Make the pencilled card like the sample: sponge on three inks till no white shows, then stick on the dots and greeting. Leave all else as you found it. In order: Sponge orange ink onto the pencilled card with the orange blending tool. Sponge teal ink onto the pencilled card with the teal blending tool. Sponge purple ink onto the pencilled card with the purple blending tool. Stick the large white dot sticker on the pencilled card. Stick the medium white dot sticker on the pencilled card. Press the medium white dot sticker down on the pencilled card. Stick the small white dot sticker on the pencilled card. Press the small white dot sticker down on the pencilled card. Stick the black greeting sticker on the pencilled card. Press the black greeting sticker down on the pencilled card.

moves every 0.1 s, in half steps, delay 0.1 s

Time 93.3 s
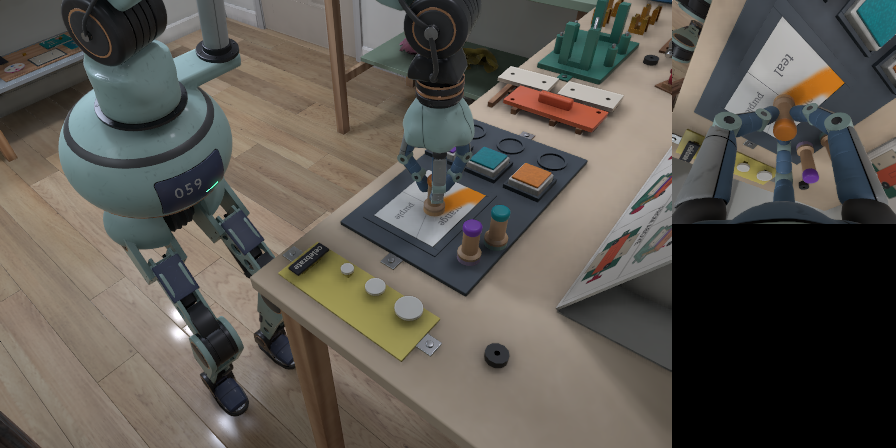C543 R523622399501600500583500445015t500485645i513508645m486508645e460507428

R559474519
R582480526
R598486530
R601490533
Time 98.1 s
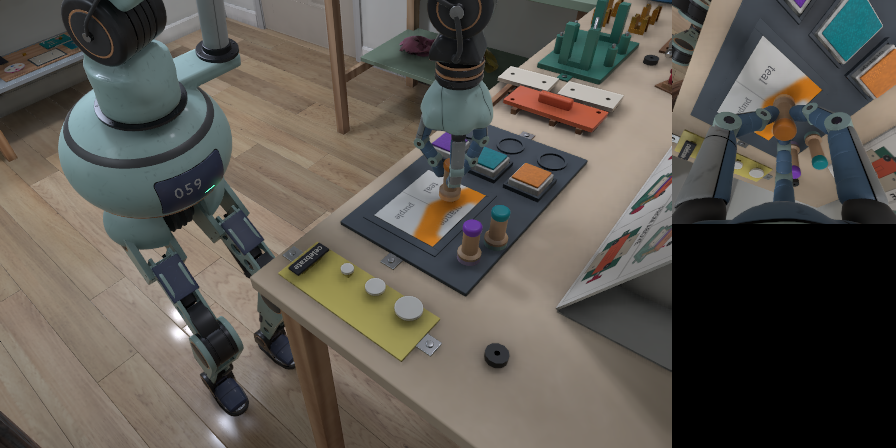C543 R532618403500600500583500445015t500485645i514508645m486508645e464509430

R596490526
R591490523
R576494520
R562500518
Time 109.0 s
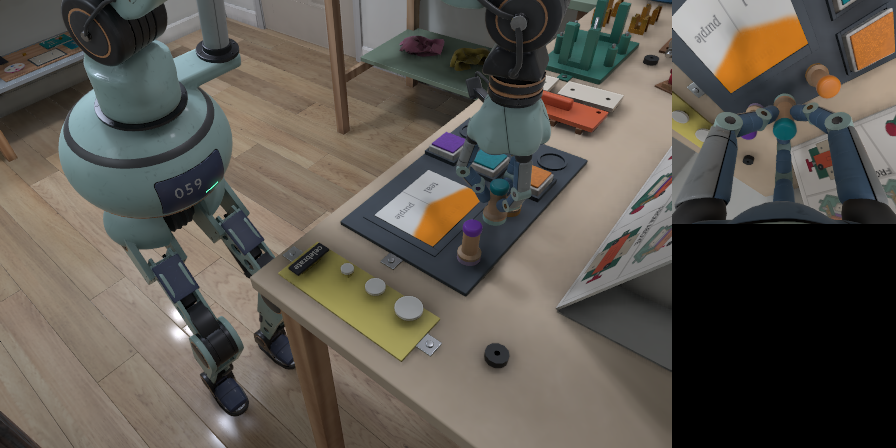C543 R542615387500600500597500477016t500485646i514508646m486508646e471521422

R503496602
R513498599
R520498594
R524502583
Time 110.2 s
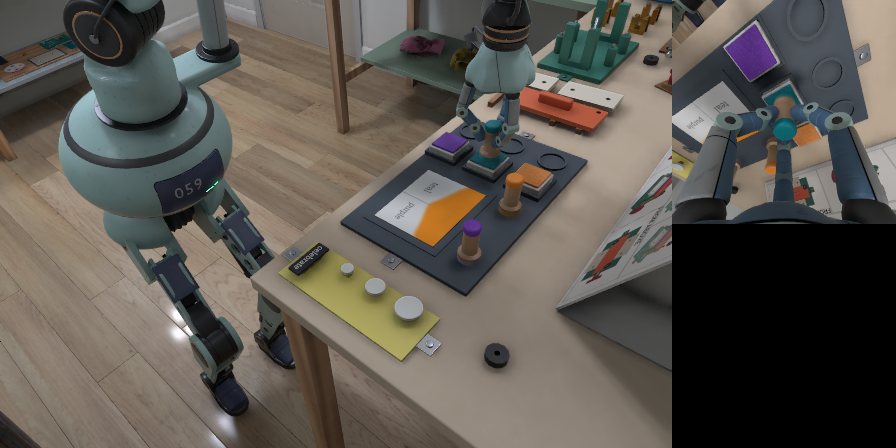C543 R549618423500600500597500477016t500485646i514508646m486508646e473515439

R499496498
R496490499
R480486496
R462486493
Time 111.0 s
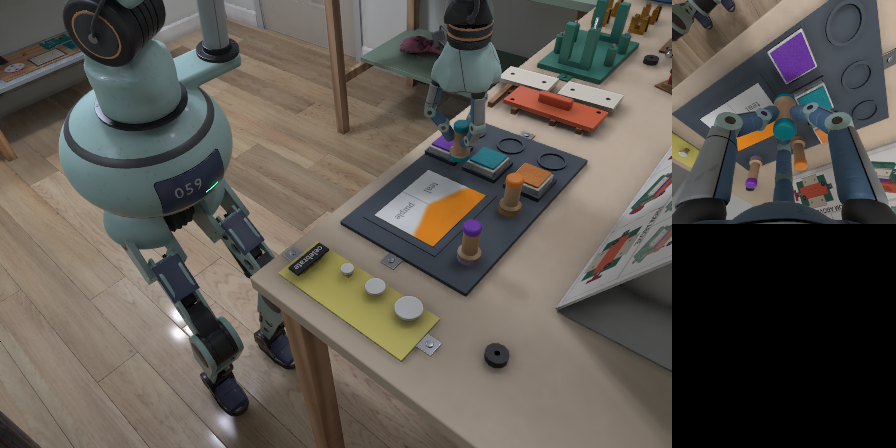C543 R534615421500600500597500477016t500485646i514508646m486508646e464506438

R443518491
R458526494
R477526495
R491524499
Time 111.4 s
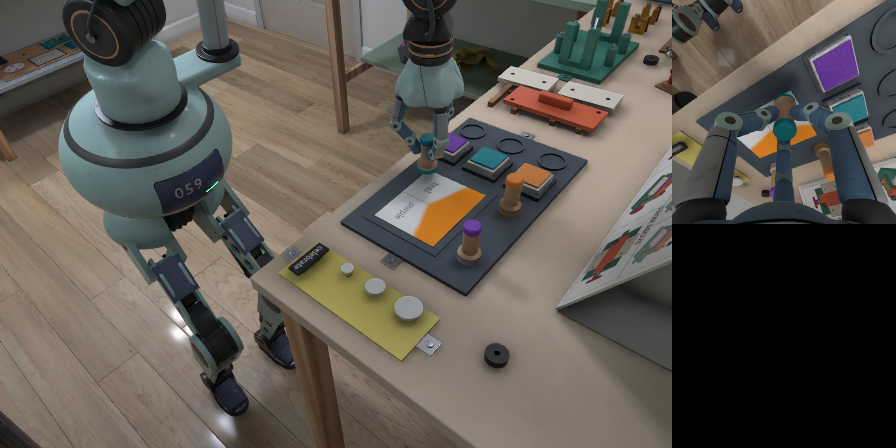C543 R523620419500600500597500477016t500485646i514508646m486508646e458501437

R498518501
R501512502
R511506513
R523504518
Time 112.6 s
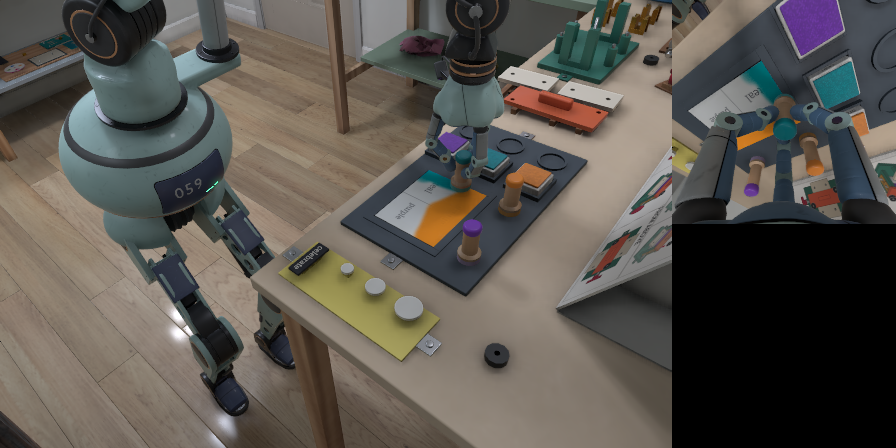C543 R536623411500600500597500477015t500485646i515508646m486508646e467511433

R443504480
R448504481
R470496486
R492488496
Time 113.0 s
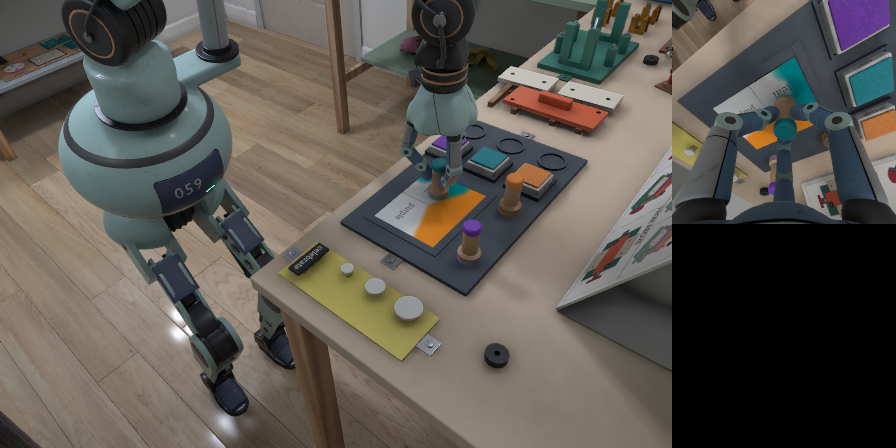C543 R525623407500600500597500477016t500485646i515508646m487508646e462507431

R514478510
R531474524t500518490m524486484
R549478535
R565482544
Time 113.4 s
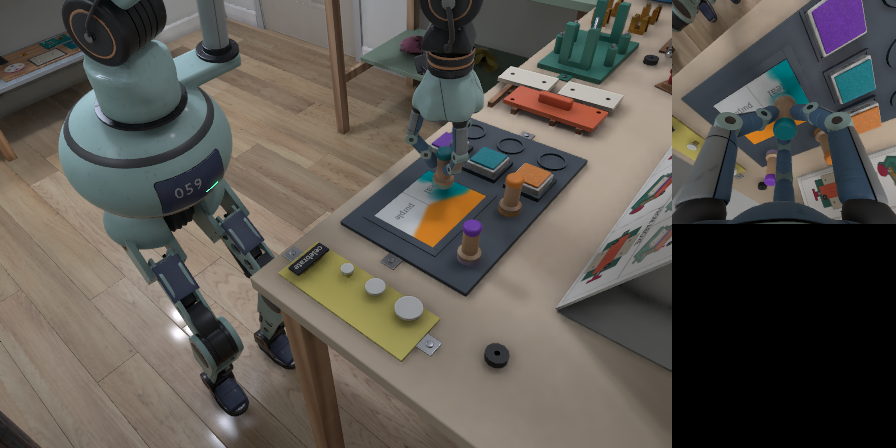C543 R530618410500600500597500477016t500485646i515508646m486508646e461506433

R565486546
R560492544
R552496538
R543500530
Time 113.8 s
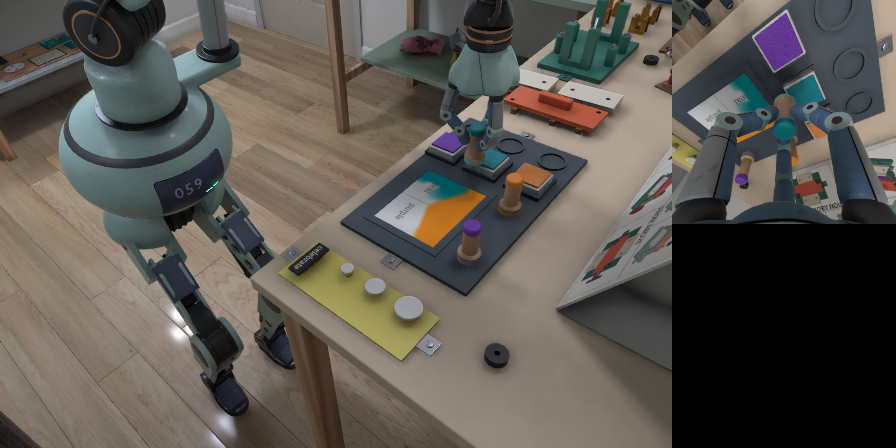C543 R544615420500600500597500477016t500485646i515508646m486508646e468511437

R527508519
R514514510
R506514504
R502512499
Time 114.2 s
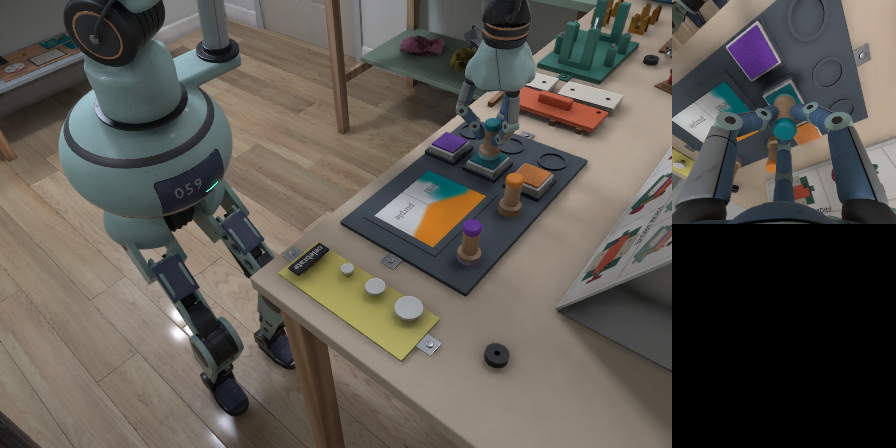C543 R549617423500600500597500477016t500485646i515508646m486508646e473515439

hold
hold
R498496501
R495490497
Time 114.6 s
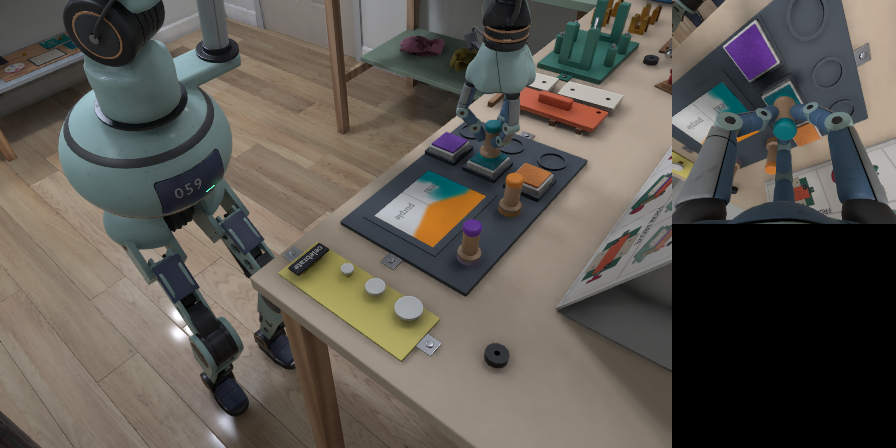C543 R549618423500600500597500477016t500485646i515508646m486508646e473515439

R483488487
R466490473
R449496460
R436502451
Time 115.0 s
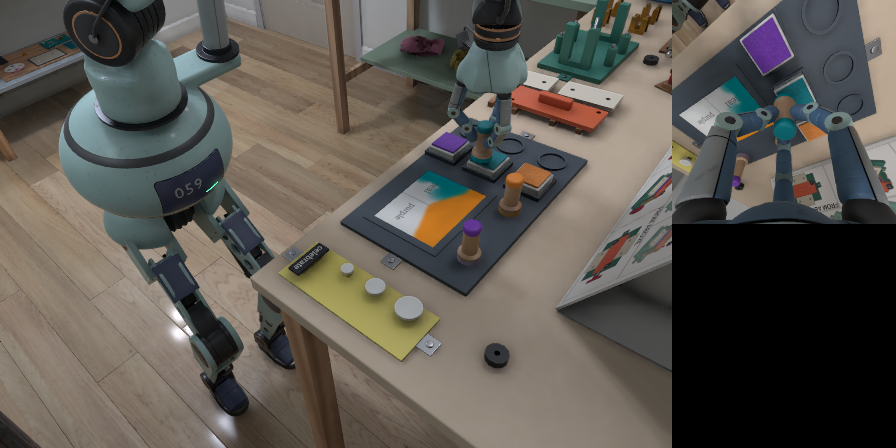C543 R544616419500600500597500477016t500485646i515508646m486508646e470512437

R434506450
R437508455
R448514462
R461518470
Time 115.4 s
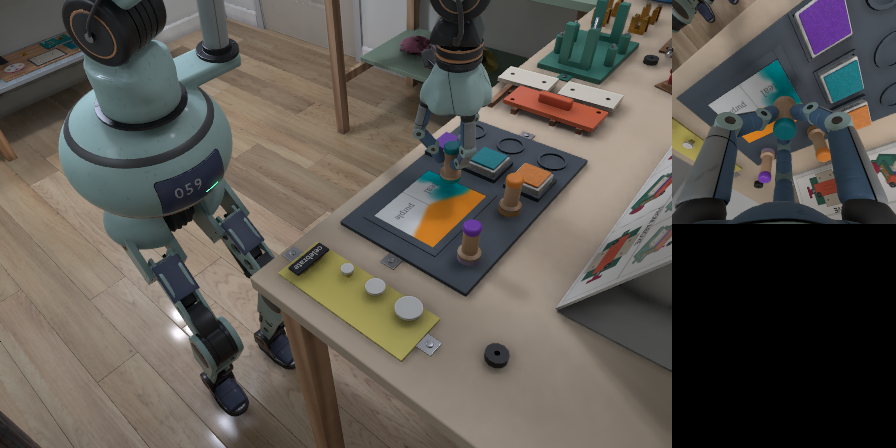C543 R530617409500600501597500477016t500485646i515508646m486508646e462506433

R477522482
R489522491
R497518497
R497512499
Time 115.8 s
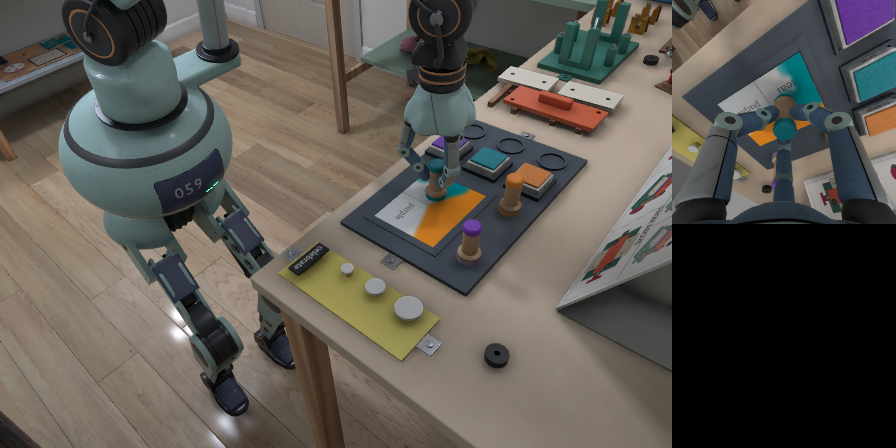C543 R525622406500600500597500477016t500485646i515508646m486508646e461506431

R492506496
R484504497
R476504510
R471504526
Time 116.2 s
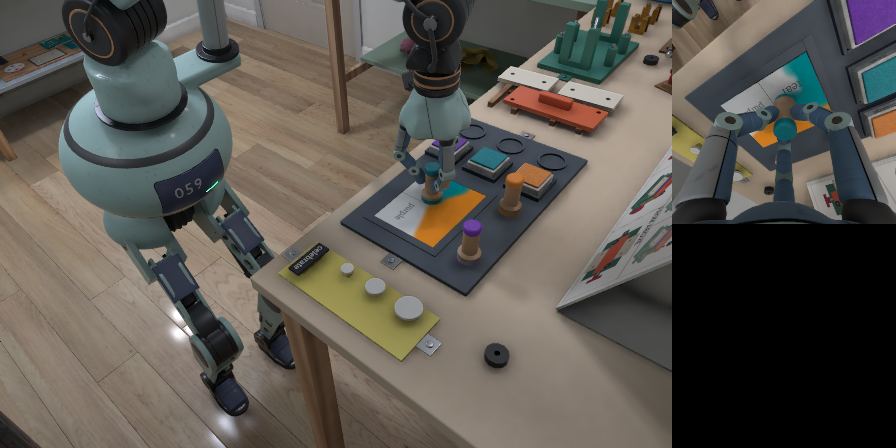C543 R523623406500600500597500477016t500485646i515508646m486508646e460506431

R462504533
R462504533
R488504535
R521504533
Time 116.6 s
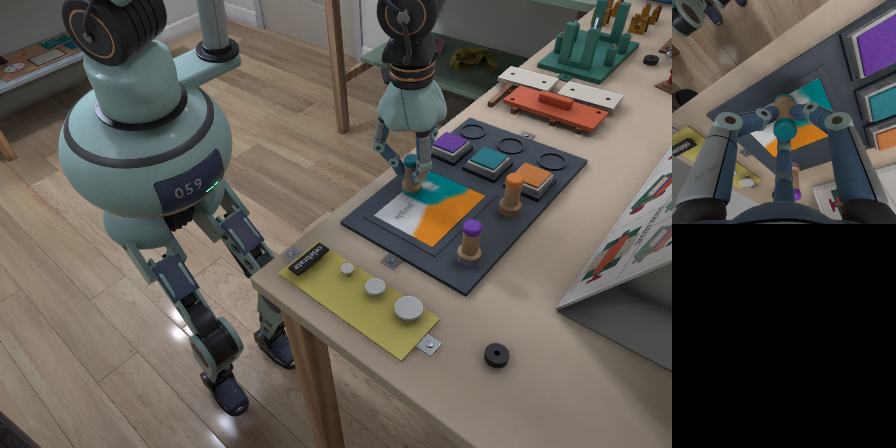C543 R516623412500600500597500477016t500485646i515508646m486508646e456501433

R546504513
R553504487
R543504470
R533504464
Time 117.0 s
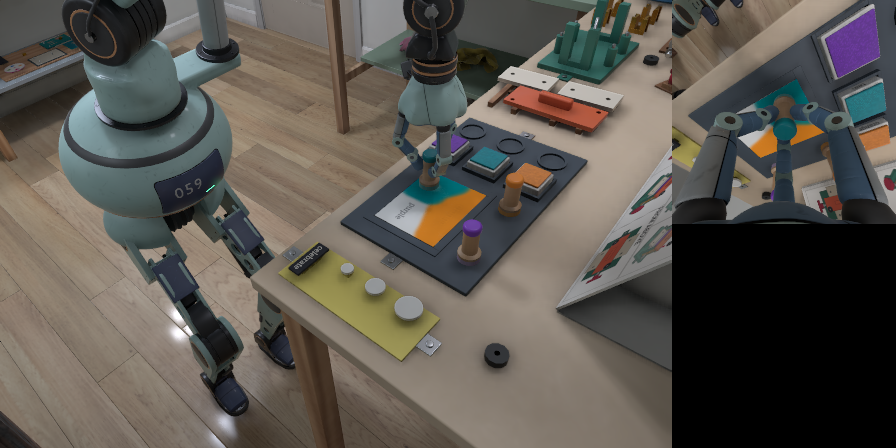C543 R525623413500600500597500477016t500485646i515508646m486508646e460504434

R527504473
R524502482i476487484m524486483
R516496491
R510486493
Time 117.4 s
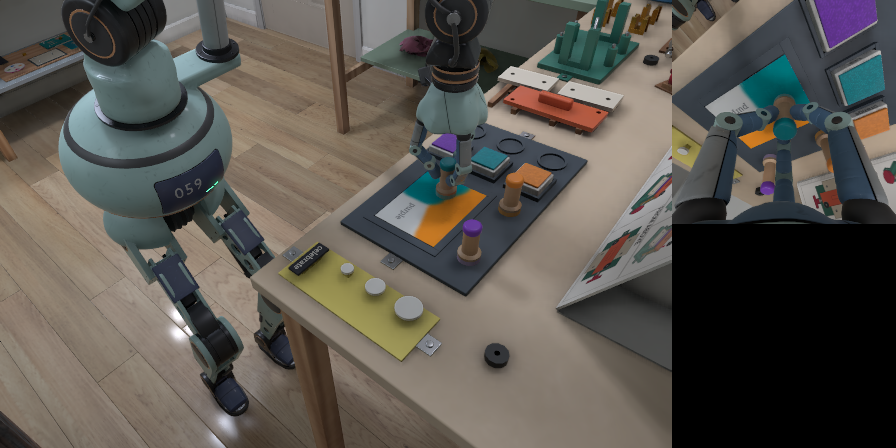C543 R530623408500600500597500477016t500485646i515508646m486508646e464508431

R512476479
R519474460
R529482438
R536488423
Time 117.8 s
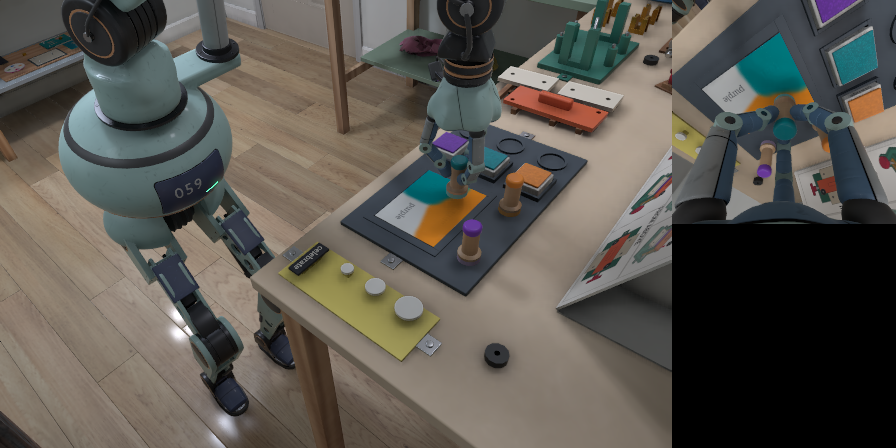C543 R533618401500600500597500477016t500485646i515508646m486508646e464509430

R534494424
R531498431
R527508441
R521518453
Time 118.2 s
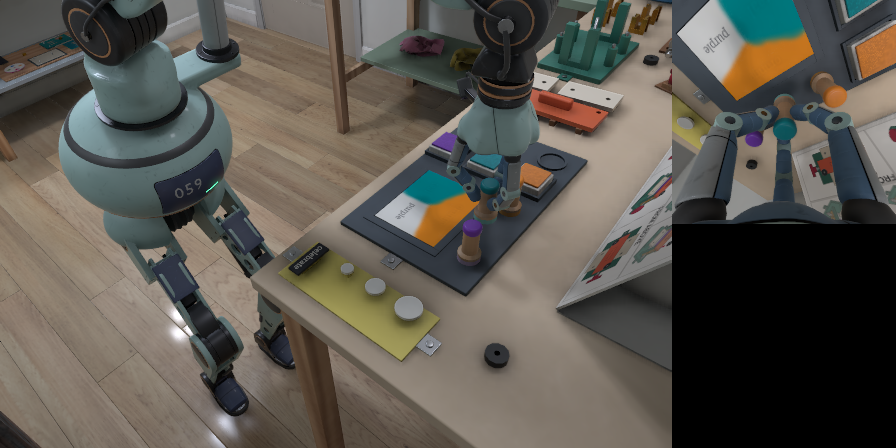C543 R541617385500600501597500477016t500485646i515508646m486508646e469519423

R512524473
R505526490
R501522497
R500514500
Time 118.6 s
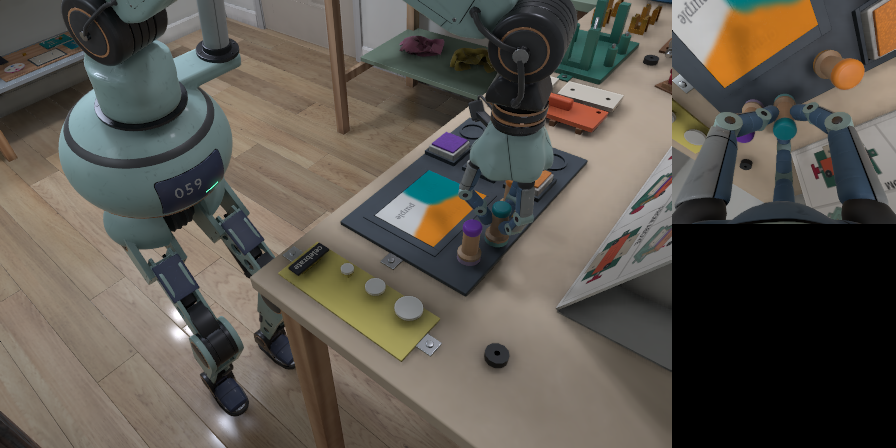C543 R543622380500600501597500477016t500485646i515508646m486508646e472526419

R500508500
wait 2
Rt500510495i487493493m513492493
Rt500499500i499500500m501500500
Rt500498500i502501500m498501500
Rt500496500i503502500m497502500
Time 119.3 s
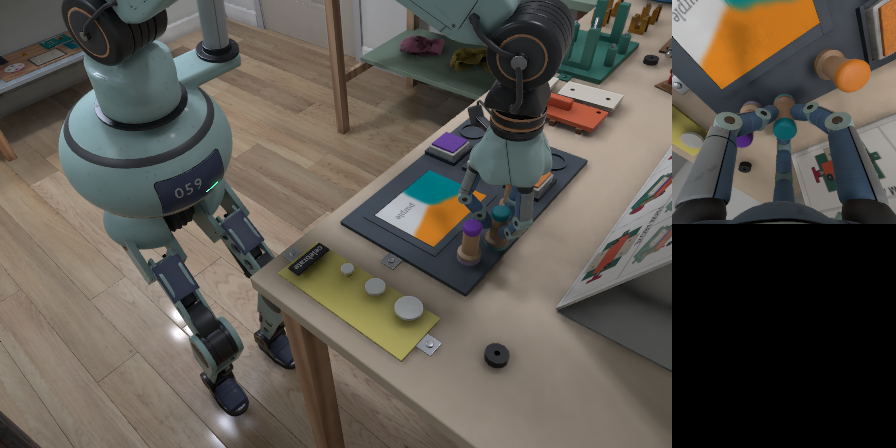C543 R543623380500600500597500477017t500484646i515508646m486508646e473527419

Rt500490500i508505500m491505500
Rt500489500i509506500m490506500
Rt500492500i506504500m493504500
Rt500497500m497502500
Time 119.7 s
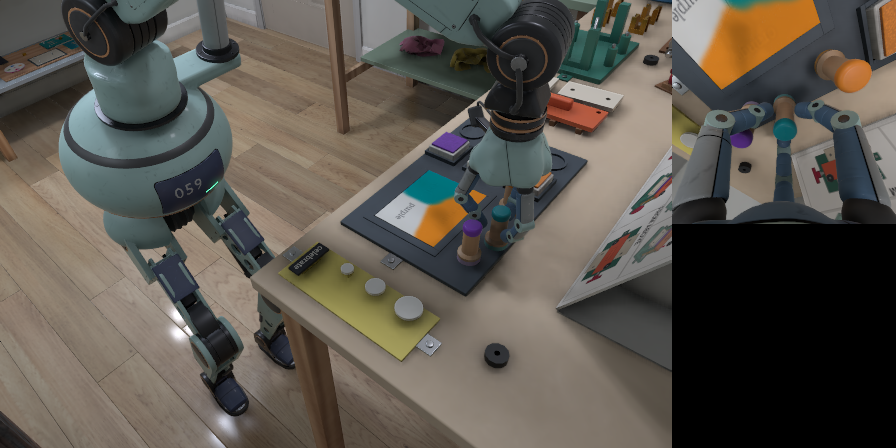C543 R543624380500600500597500477033t500475646i522512646m479512646e473527419

hold
hold
R500492500500492500500
R500480500500484500500
R500462500500476500500
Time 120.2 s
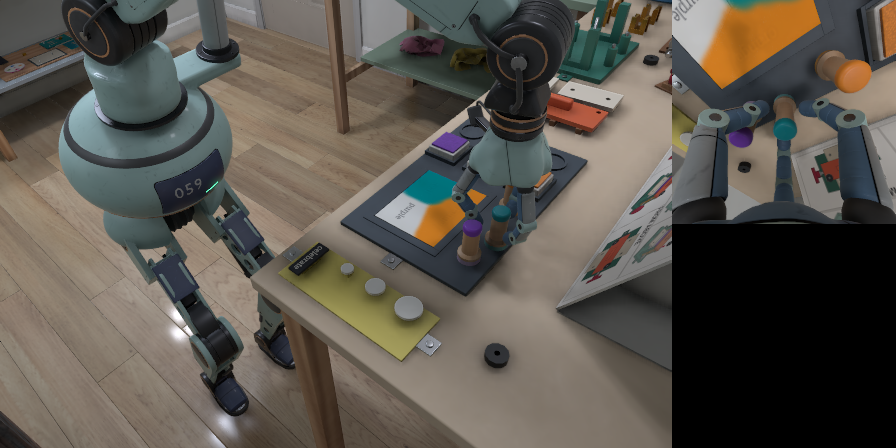C543 R543623380500600500598500479040t500472646i524514646m476514646e473527419

R497450499500470500500
R487448492500466500500
R474460483500466500500
R461476477500466500500
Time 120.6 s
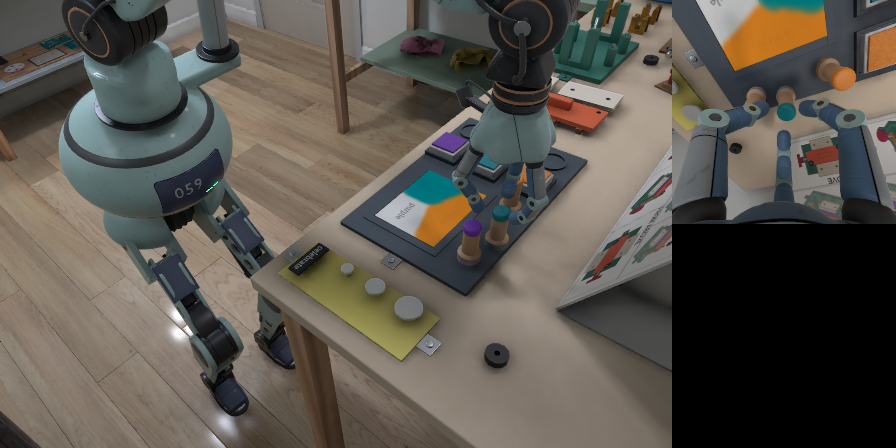C543 R542614379500600500600500500040t500472646i524514646m476514646e470522420

R454494475500468500500
R466504479500474500500
R481508487500480500500
R492508496
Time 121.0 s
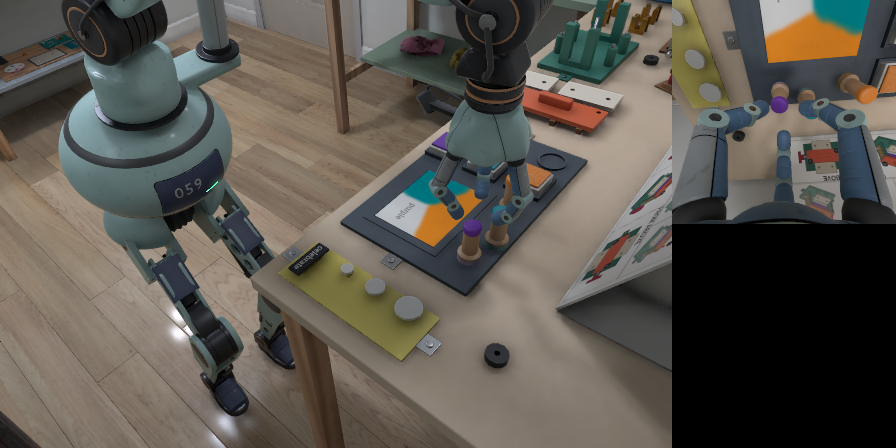C543 R533611374501600500597499524040t500472646i524514646m476514646e465517418

hold
hold
R500506500
R500516500
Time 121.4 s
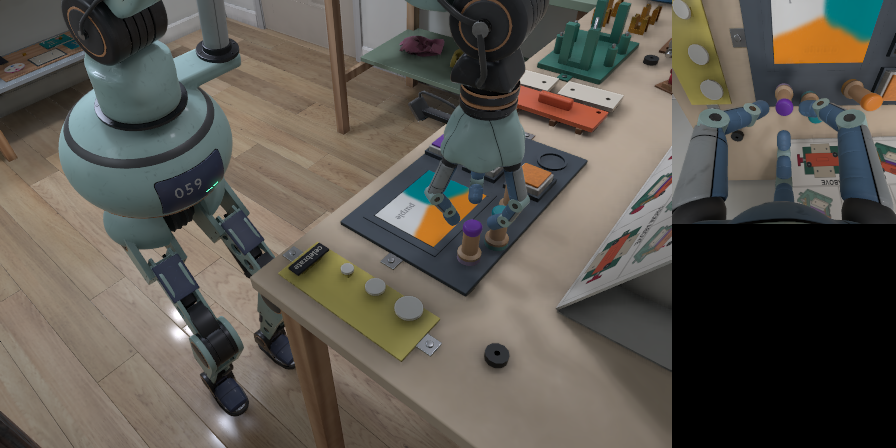C543 R532612374500600500596500528040t500472646i524514646m476514646e464517418

R500528500
R500538500
R500536500
R500532500500498500500
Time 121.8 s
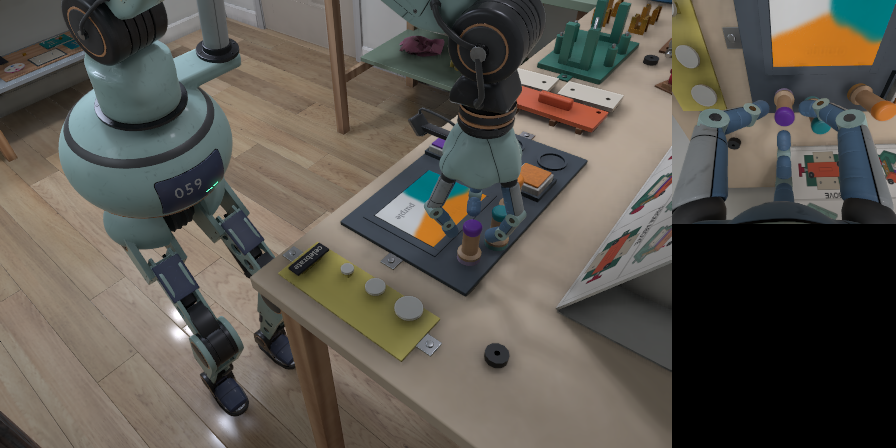C543 R532618374500600501596500528040t500472646i524514646m476514646e466519417

R500524500
R500514500
R500506500
hold
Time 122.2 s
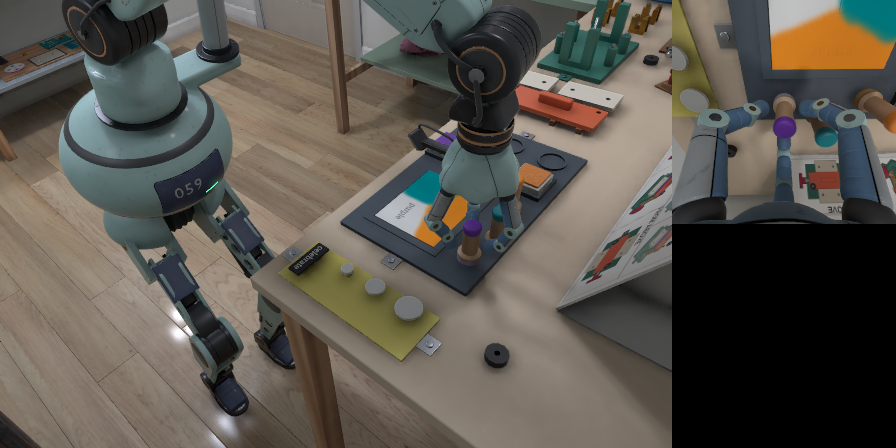C543 R532623374500600501596500529040t500472646i524514646m476514646e467521416

Rt500505500i496497500m505497500
Rt500511500i490494500m510494500
Rt500511500m510494500
Rt500505500i495497500m504498500
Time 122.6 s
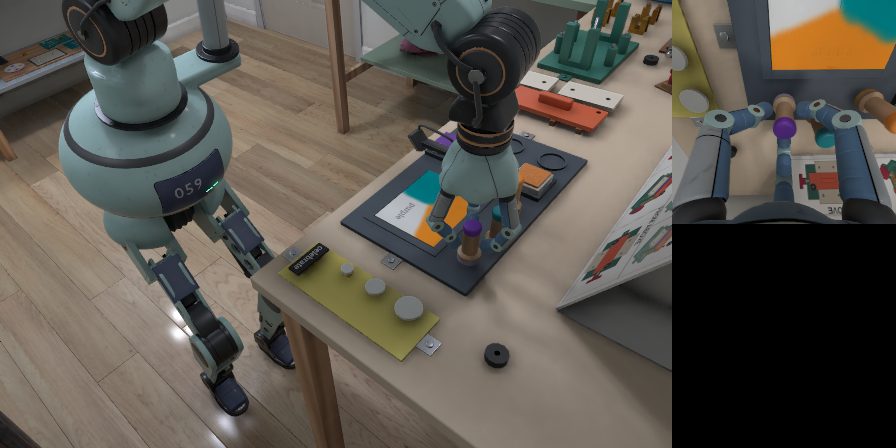C543 R532623374500600501596500529027t500479646i519511647m481511647e467521416

Rt500507497i491495495m510495495
Rt500515492i480489488m520488487
Rt500524486i470483478m530483477
Rt500524485i470483477m530483477
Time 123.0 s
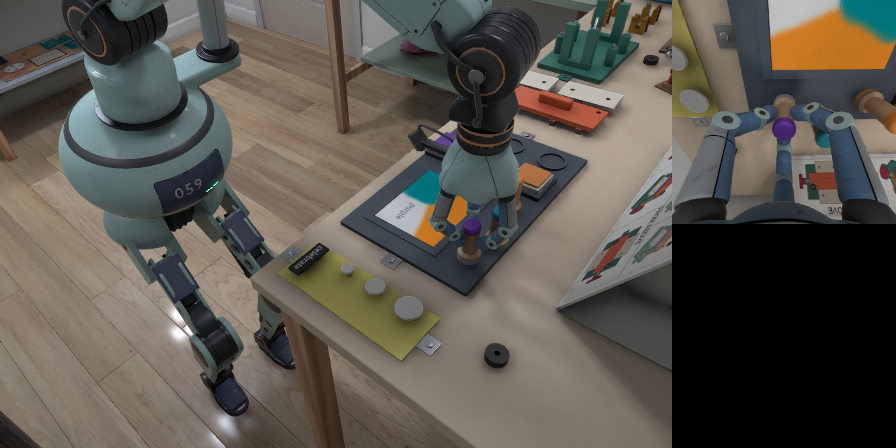C543 R532623374500600501596500529016t500484645i514508645m486508645e467521416

Ri471483478
hold
Rt500523486
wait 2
R500490500
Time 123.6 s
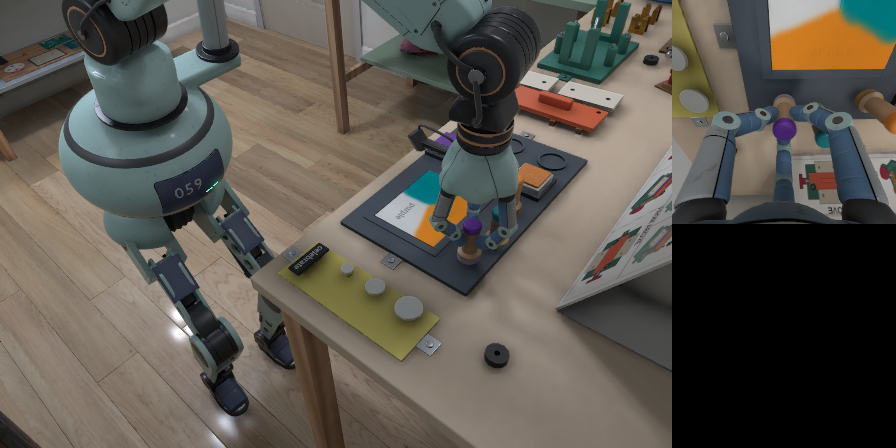C543 R532623374500600501596500529015t500485645i514508645m486508645e467521416

R499480503
R500468513
R502464527
R502470552
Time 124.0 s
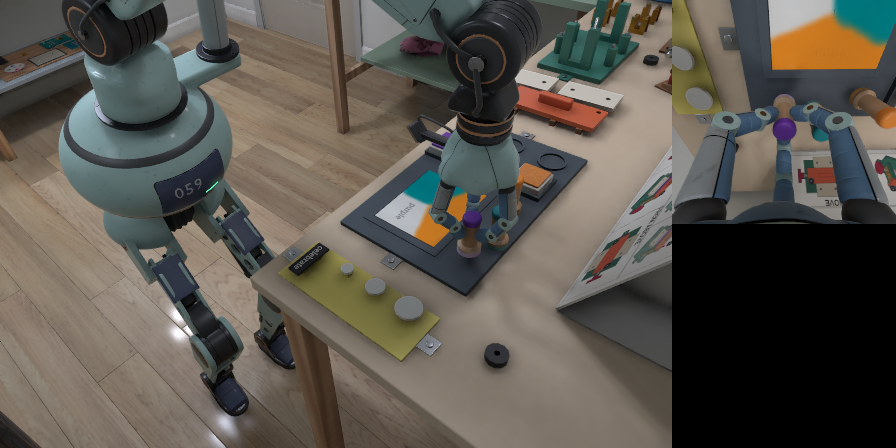C543 R532619375500600501596500529015t500485645i514508645m486508645e466519418

R503482577
R504490591
R504496597
R504500599
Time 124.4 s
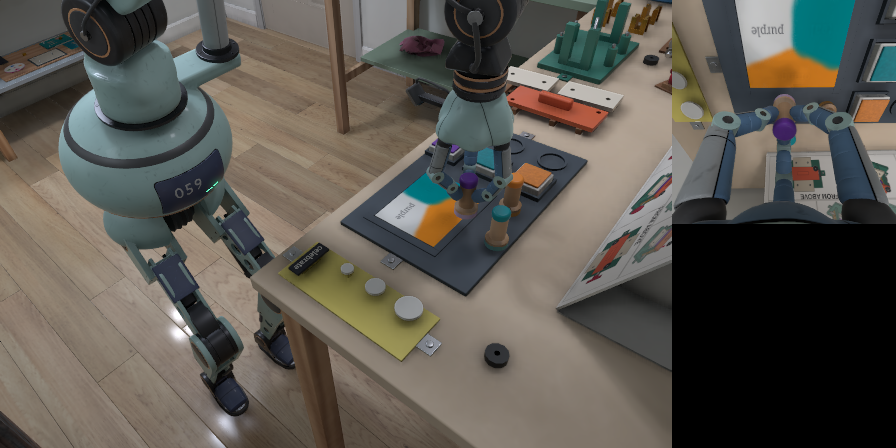C543 R533614390500600500596500529015t500485645i514508645m486508645e464512425

R503500600
R503500600
R504500597
R505500593
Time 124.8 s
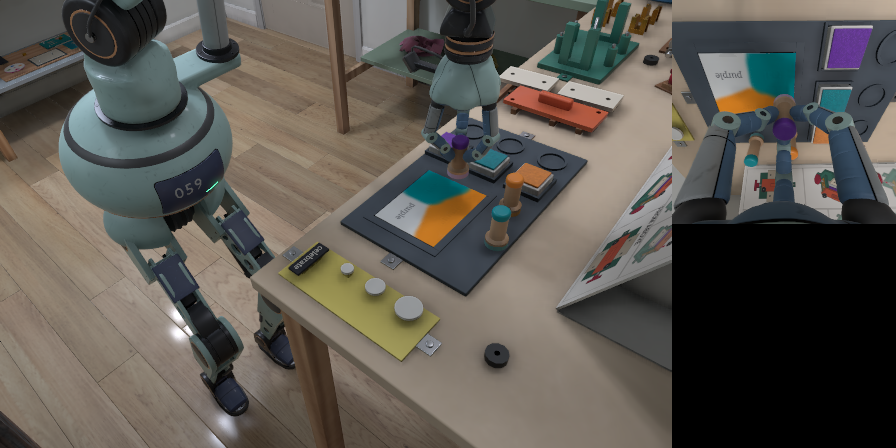C543 R534614412500600500596500529015t500485645i514508645m486508645e463506434

R504500585
R504502570
R501506556
R501512537
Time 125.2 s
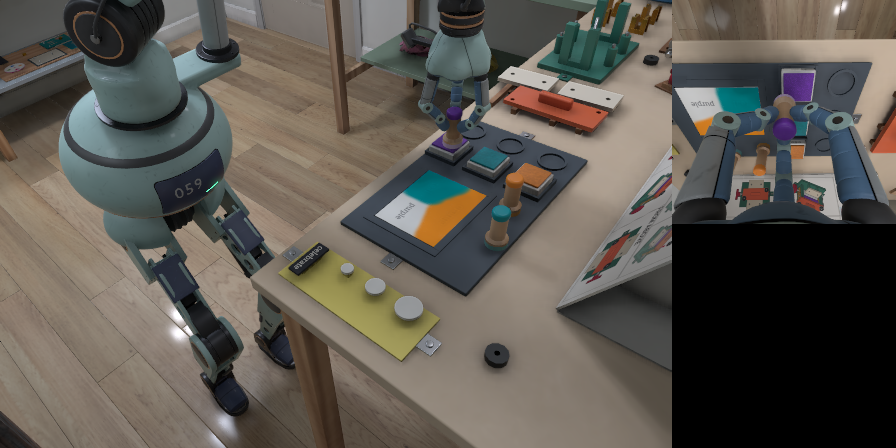C543 R535615431500600500596500529015t500485645i514508645m486508645e463504442

R500516519
R501516508
R501512502
R500508500
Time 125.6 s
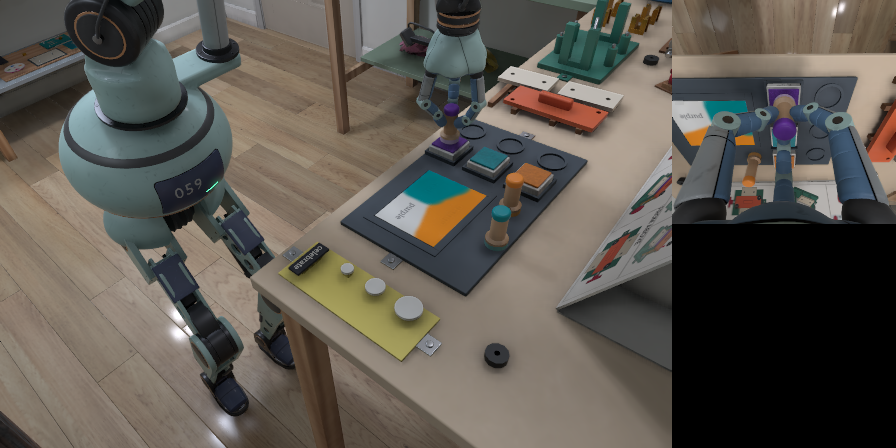C543 R535618436500600500596500529015t500485645i514508645m486508645e464505443

hold
hold
R499494498
R496486493
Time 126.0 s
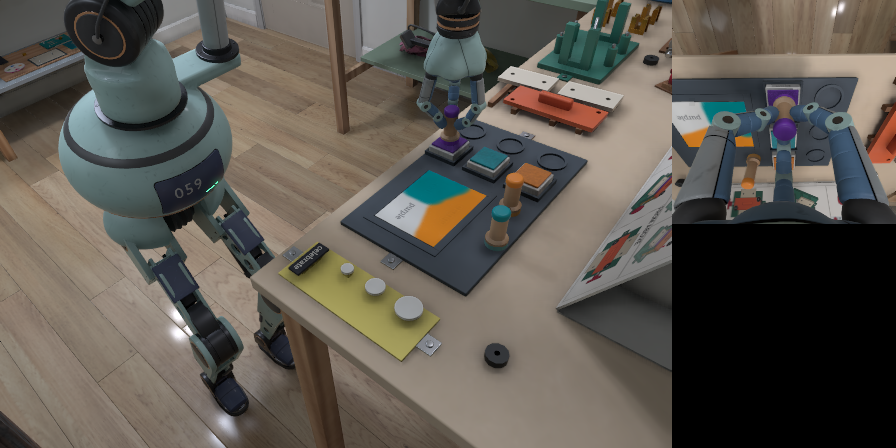C543 R535618436500600500596500529015t500485645i514508645m486508645e465505443

R483486478
R467492462
R453498444
R442506430
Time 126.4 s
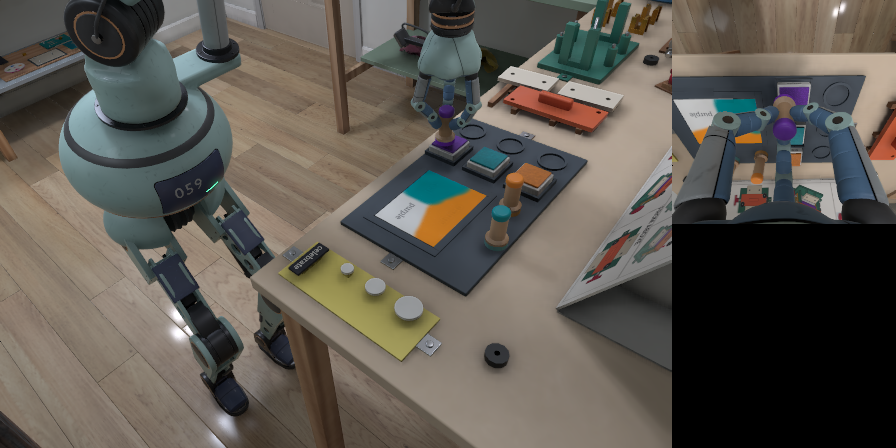C543 R532616432500600501596500529015t500485645i514508645m486508645e461502442

R438508423m530485478
R435508422
R438510425
R445510432
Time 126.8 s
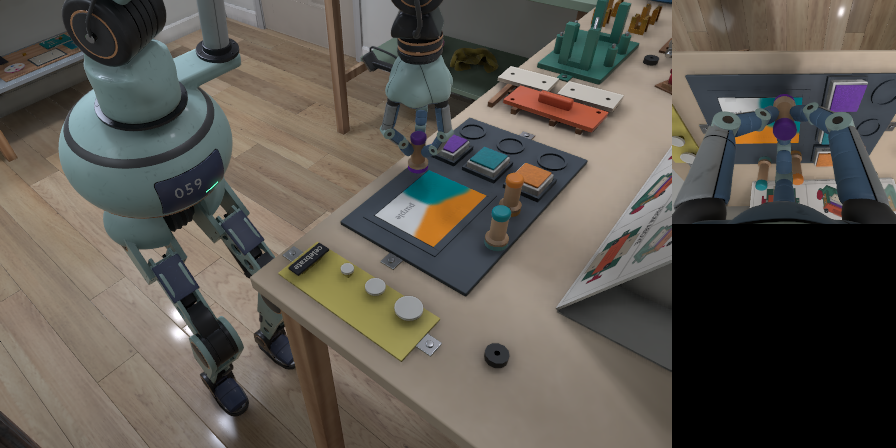C543 R518617416500600501596499529015t500485645i514508645m487508645e454499436

R452510442
R460512454
R474516471
R487518485
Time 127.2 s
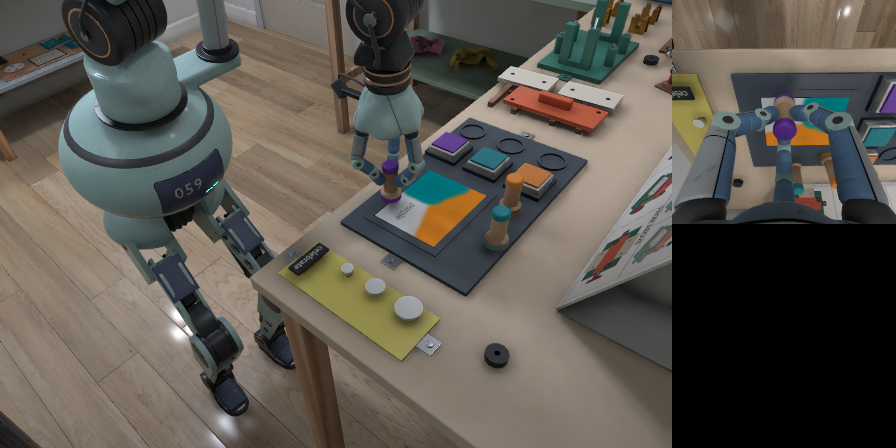C543 R507620403500600501596499529015t500485645i514508645m487508645e450498431

R496516495
R497512497
R488506487
R484504476
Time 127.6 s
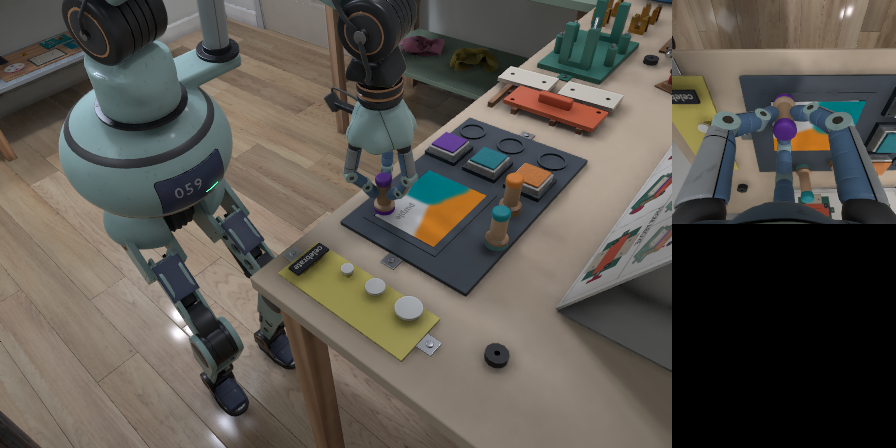C543 R505623401500600501596500529015t500485645i514508645m487508645e450499430

R510504472
R541504470
R547504464498500501500
R539504458
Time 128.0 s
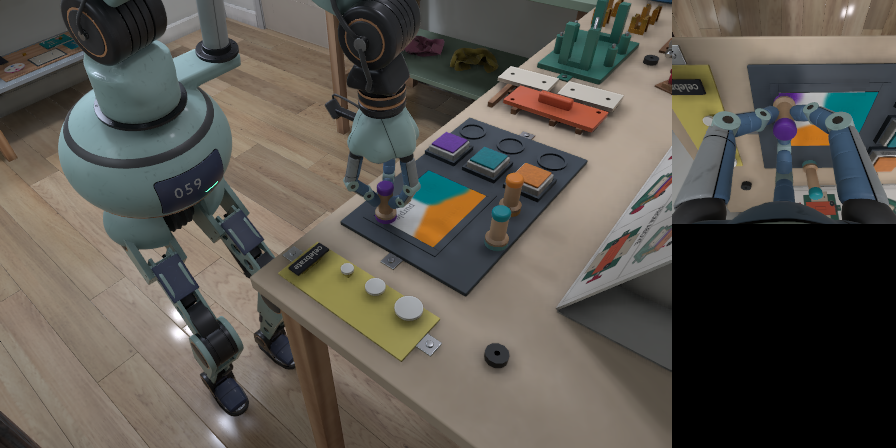C543 R507623395500600501596500529015t500485645i514508645m487508645e452501427

R530504461
R525504473
R520504508
R516504543
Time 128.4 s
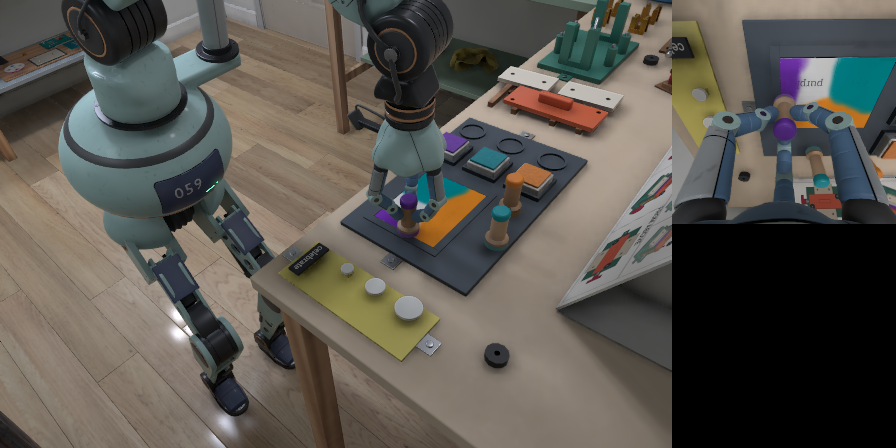C543 R514623388500600500596500529015t500485645i514508645m487508645e456506424

R515504560
R516502556
R511494534
R509482520
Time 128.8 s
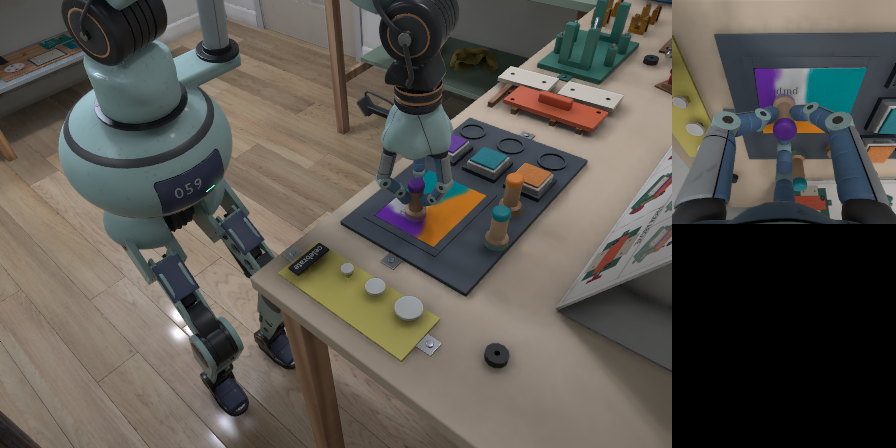C543 R517623398500600500596500529015t500485645i514508645m487508645e457504428

R514474531
R524474555
R536480579
R545486595
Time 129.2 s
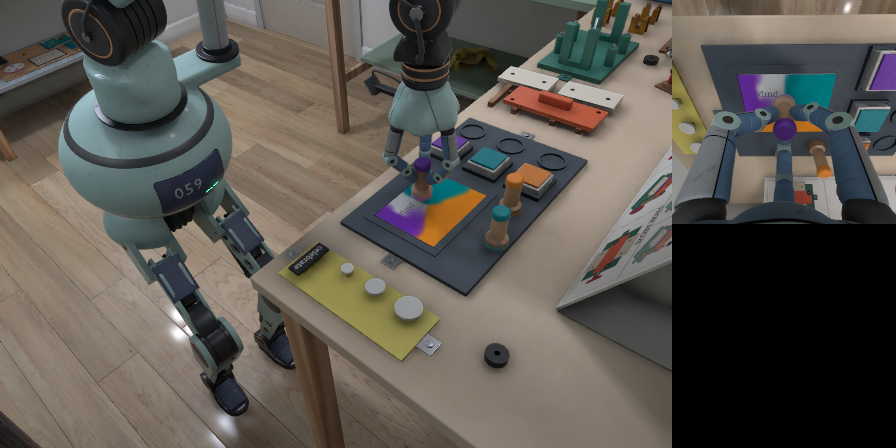C543 R520618405500600500596500529015t500485645i514508645m487508645e457502432

R546490597
R544490591i470483477m529483478
R536494581
R529500564
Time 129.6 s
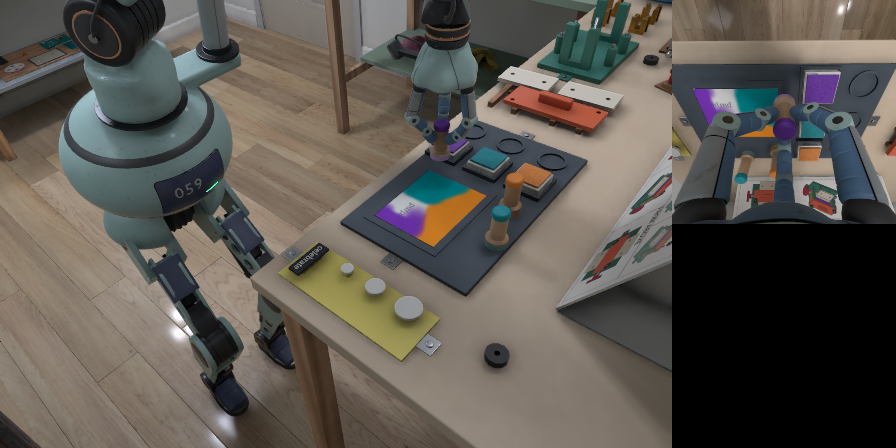C543 R530615426500600499596500529015t500485645i514508645m487508645e461503440

R520508542
R512514524
R505516509502500499500
R501512502
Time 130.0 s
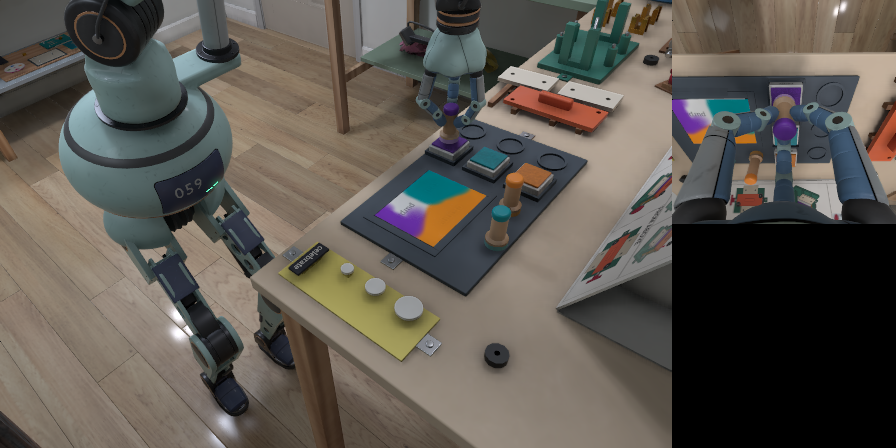C543 R535617436500600500596500529015t500485645i514508645m487508645e464505444

R500506500
hold
hold
R499496498
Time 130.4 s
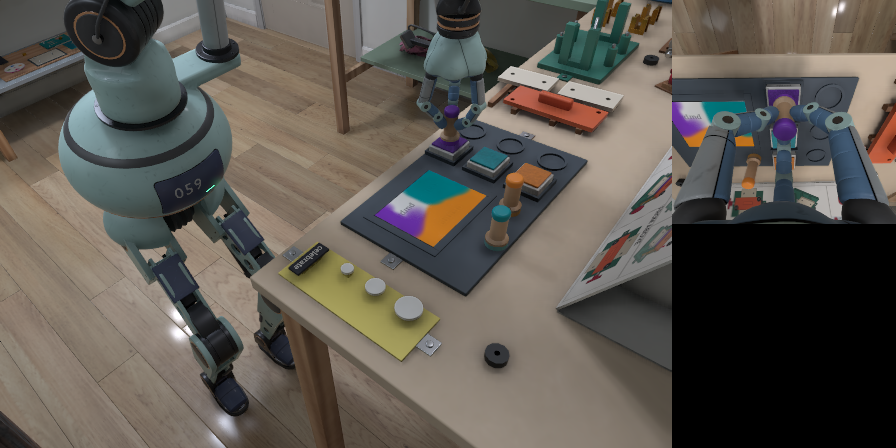C543 R535618436500600500596500528015t500485645i514508645m487508645e465505443

R496490495
R491486480
R483488461
R474496439
